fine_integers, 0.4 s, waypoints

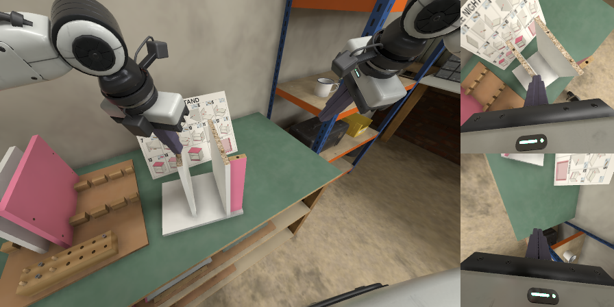R 458 -361 364, 47 -14 -87, 88 -3 48, 0. L 485 27 317, 32 -17 -93, -47 -88 0, 0. Base. Head -15 43. Camera 147 -21 592, 70 -19 -69, -26 -97 0
45763,-36095,36377,19588,18268,3475,0,48474,2664,31682,29176,-7269,5480,0,0,0,0,-2603,7576

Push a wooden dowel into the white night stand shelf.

45978,-36095,36208,19601,18286,3451,500,48533,2751,27604,29250,-7293,5214,0,17,-14,-3,-2599,7577
